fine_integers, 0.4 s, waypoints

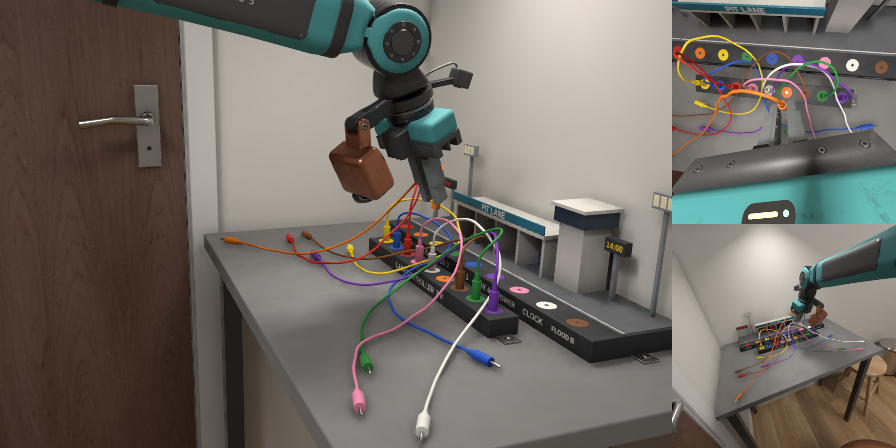R 703 45 158, 39 14 -91, 33 -94 0, 10. Camera 292 -757 342, 31 92 -25, 95 -32 1
70321,4474,15784,-29611,-5003,-6390,1014

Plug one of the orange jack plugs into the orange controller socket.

72250,5063,11715,-28790,-4870,-8698,42
